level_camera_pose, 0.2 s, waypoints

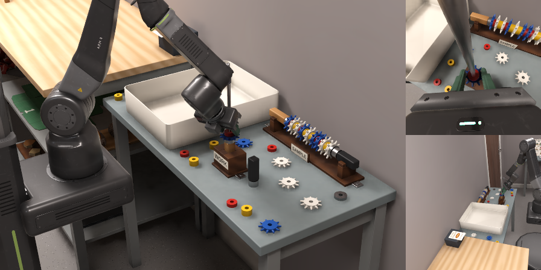R 42 853 1561, 33 75 57, 87 0 -50, 36. Base. Camera 979, -2 49 87, 100 4 0
R511713640533575557587500450036 B500500500

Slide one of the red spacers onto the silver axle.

R511713640533575557587500450042
